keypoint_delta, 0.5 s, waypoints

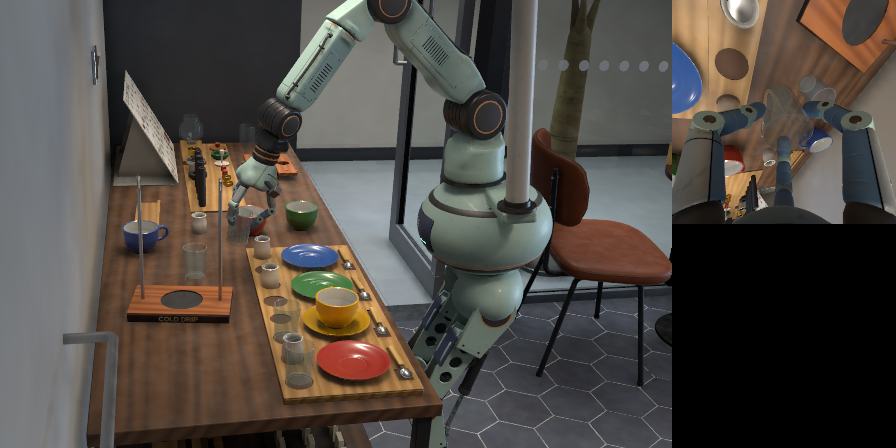R -181 689 1737, -33 94 -1, -94 -33 -2, 48, tips 0 -32 146, 28 16 146, -28 16 146. Base. Camera 834, 2 37 93, 100 -5 0

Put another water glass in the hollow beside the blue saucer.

R559553496493496504521508518t500510497i486492495m514493495 B500500500
